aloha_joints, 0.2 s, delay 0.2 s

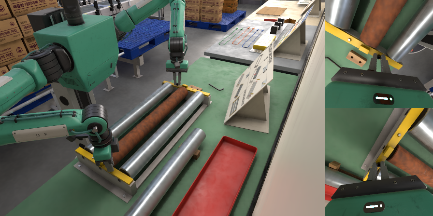R joints 99 80 -104 118 89 -85 6, 465 -432 928, 0 0 -100, -53 85 0, 11. L joints -57 145 46 121 103 -57 -7, 482 173 929, 0 -1 -100, -98 -20 0, 12. Torso joints 603. Base. Camera 855 -779 1517, -36 72 -59, 91 41 -6
[-0.996, 2.531, 0.802, 2.111, 1.805, -0.992, -0.123, 0.11, 1.725, 1.401, -1.809, 2.059, 1.550, -1.475, 0.102, 0.10, 0.603, 0.000, 0.000, 0.000]

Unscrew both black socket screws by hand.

[-0.971, 2.551, 0.770, 2.115, 1.813, -0.967, 0.863, 0.00, 1.706, 1.407, -1.787, 2.060, 1.546, -1.484, -0.880, 0.00, 0.602, 0.000, 0.000, 0.000]
